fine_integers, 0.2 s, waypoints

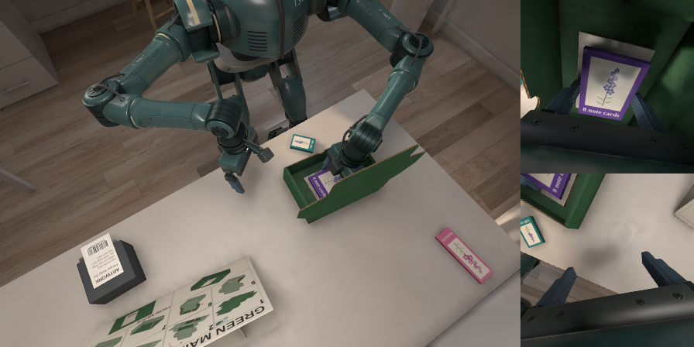R 452 -228 147, 12 13 -98, 73 -69 0, 108. L 531 5 35, 0 -17 -99, 100 5 0, 82. Base. Camera 774 -314 836, -39 15 -91, 39 92 -2
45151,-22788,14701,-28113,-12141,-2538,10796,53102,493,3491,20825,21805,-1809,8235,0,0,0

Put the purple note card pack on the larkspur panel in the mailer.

45149,-22786,14702,-28111,-12141,-2539,10796,53100,494,2391,20815,21792,-1796,7307,2,-4,-2
